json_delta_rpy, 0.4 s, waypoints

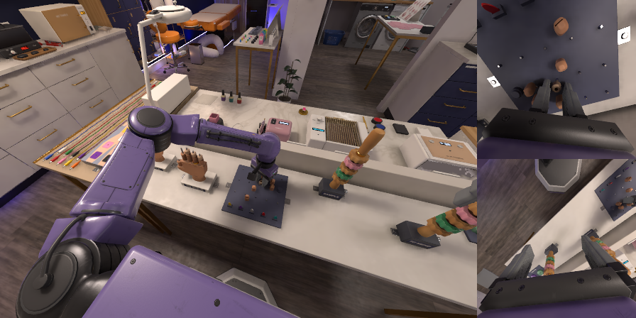R 320 -300 395, 0 0 -100, 50 87 0, 94. L 511 63 30, 0 0 -100, 46 89 0, 27. Base. Camera 123 26 618, 61 22 -76, 34 -94 0

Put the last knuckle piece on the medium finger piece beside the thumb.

{"right": {"position": {"x": -0.1, "y": 0.2, "z": 0.1}}, "left": {"position": {"x": 0.0, "y": 0.0, "z": -1.8}, "rotation": {"roll": 0.0, "pitch": -0.1, "yaw": 0.0}, "grip": 0.12}}
